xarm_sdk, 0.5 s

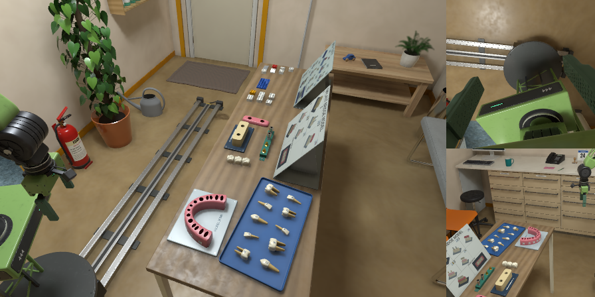R 392 -45 263, -1 0 -100, -12 -99 0, 104. Base. Camera 779 -595 913, 11 73 -68, 99 -15 0
arm.set_servo_cartesian([391.6, -44.6, 263.3, 179.9, 0.3, -7.0])
arm.set_gripper_position(850)
base.move(0.0, 0.0, 0.0)

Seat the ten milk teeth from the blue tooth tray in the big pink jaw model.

arm.set_servo_cartesian([391.5, -44.5, 247.8, 179.9, 0.3, -7.0])
base.move(0.0, 0.1, 0.0)
